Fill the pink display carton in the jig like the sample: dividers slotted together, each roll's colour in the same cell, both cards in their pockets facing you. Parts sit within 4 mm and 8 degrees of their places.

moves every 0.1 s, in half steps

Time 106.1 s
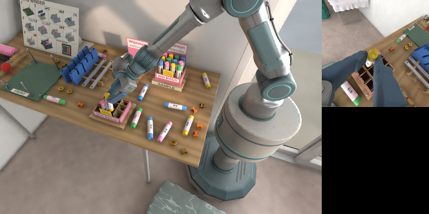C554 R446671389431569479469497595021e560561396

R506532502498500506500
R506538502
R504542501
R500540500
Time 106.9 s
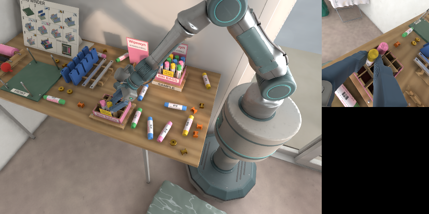C554 R446687389432570480469497595021e551569396

R502502501
hold
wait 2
R502498501500500500509
hold
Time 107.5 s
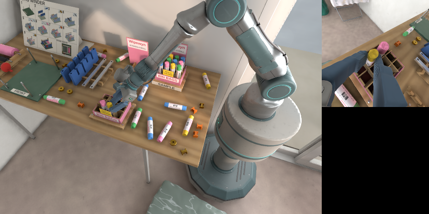C554 R445687389432571480469497595021e551569396

hold
hold
hold
hold
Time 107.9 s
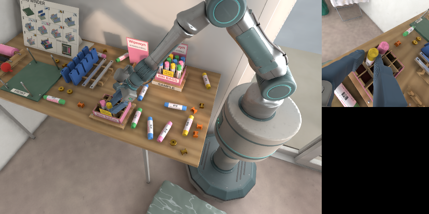C554 R445688389432571480469497595030e551569396

hold
R504496499
hold
hold
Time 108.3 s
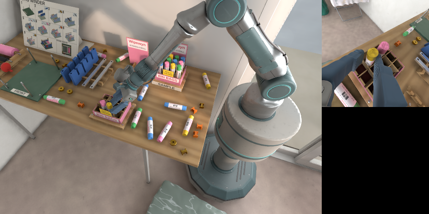C554 R446687389432571480469497595030e551569396

R502498501
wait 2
R506494502500500500503
R511488506
R519476511
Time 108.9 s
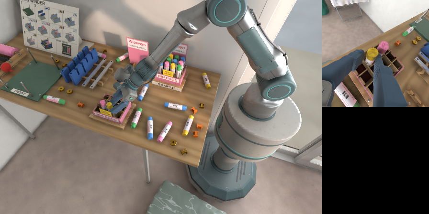C554 R446687389432571480469497595030e552569396

R529464515
R534462517500494500500
R534470518499488497500
R528490521500480494500
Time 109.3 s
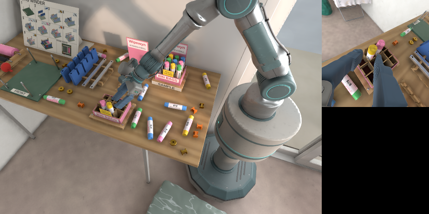C554 R452680392434571477465498594033e558563399

R525506523501474492500
R524518524503470488500
R526520524504470484500
R526518524507470483500
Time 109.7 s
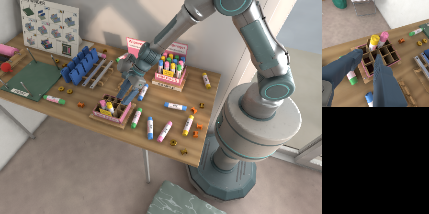C554 R457683397446577466446500584033e557565405

R526520526512468481500
R528520527515468479500
R527520527520470475500
R529520528525472474500
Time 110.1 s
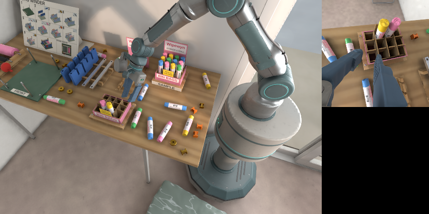C554 R463688403467587464429502570033e554569408

R527518530530472473500
R527520530534472472500
R527520532540474473500
R527518532544476472500
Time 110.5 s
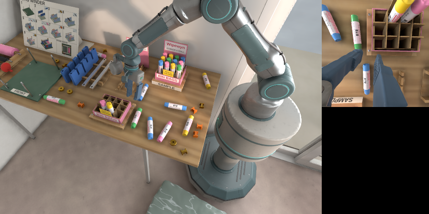C554 R468693410491598483417502555033e549573405

R525516534549476472500
R524516532550478474500
R522514531551480476500
R520510530551480481500
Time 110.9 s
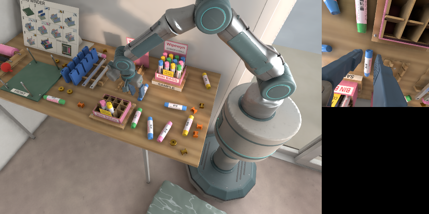C554 R473696417510598517410501543033e544577398

R517510527547482482500
R515506520536486487500
R510504513525490492500
R507500506514494497500
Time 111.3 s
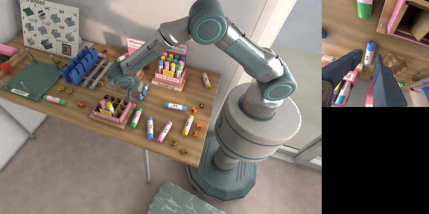C554 R475698422515589544406500533033e540582391

hold
hold
hold
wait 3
R505506502
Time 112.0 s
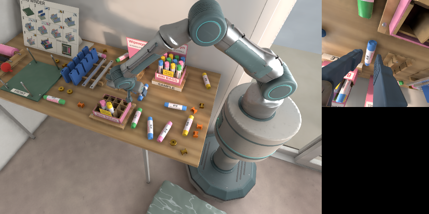C554 R475698422515587546405499532033e540582391

R507514502499498498500
R507524502
R505528503500498500500
R504528501
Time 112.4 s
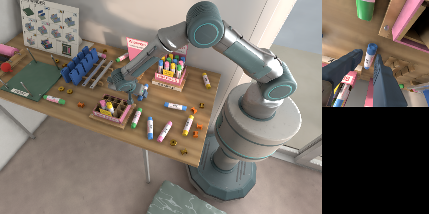C554 R476703422516587546405500531033e538584391

R504524501
R504514501
R504506501
hold
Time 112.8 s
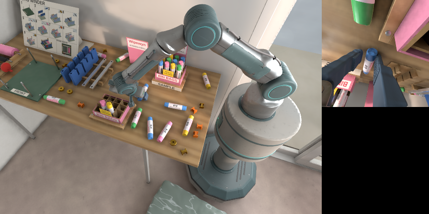C554 R476707422515587546405500531033e537586391

R502500499
R502498499500500500485
hold
hold
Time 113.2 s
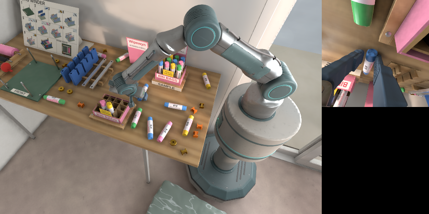C554 R476707422515587546405500531024e537586391

R503498501
hold
hold
R503488501
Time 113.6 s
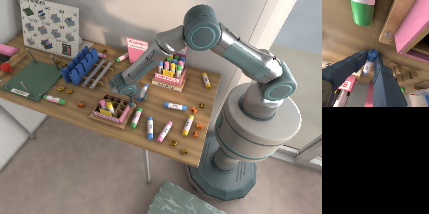C554 R476707422515587546405500531021e537586391

R502478499496500501500
R496464495489498504500
R488452489478496505500
R479446481464496507500
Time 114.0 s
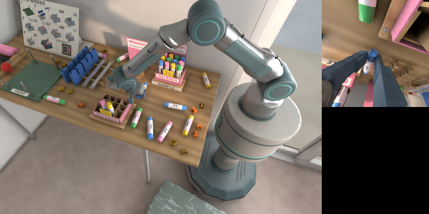C554 R475701420513591539404501529021e540581392

R471442473453496510500
R464440469447494511500
R464440467443492512500
R462440467442492513500
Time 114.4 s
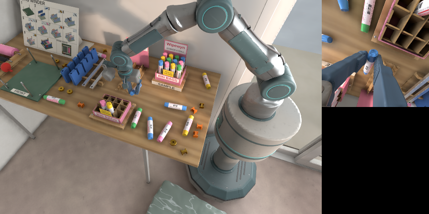C554 R468689414505600505403504524021e546575400

R463440466442494514500
R463440465440494514500
R464440465439492514500
R464440467439492513500
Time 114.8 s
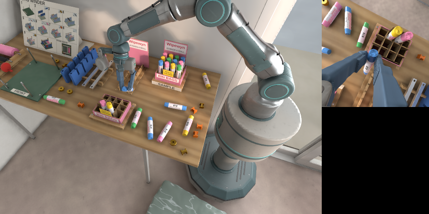C554 R460677407496593464402503518021e546577409

R465442466441492511500
R465450466441494512500
R466460467441494514500
R469476470443494512500
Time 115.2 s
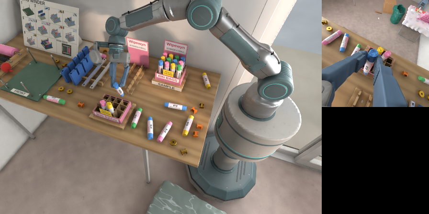C554 R452667400492570429401500511021e541586417

R473490475449494510500
R482504482465496508500
R491508489478498504500
hold
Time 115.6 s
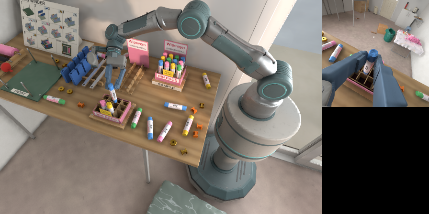C554 R447667396492549413400497508021e536598422

R502500498496500500500
hold
hold
hold
hold
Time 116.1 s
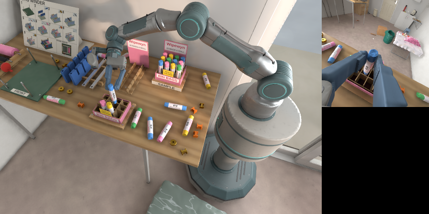C554 R447667396492547412400498508021e535599422

hold
hold
R502498498
hold
hold
R502496498
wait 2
R502500496498500502500
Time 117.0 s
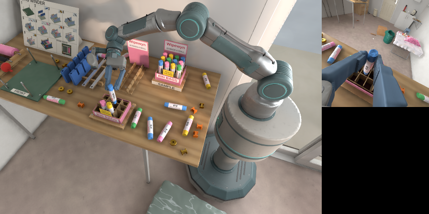C554 R447667395492547412400498508021e535599422

R502504492
R500510492
R500514494498500500500
R502520498496500500500
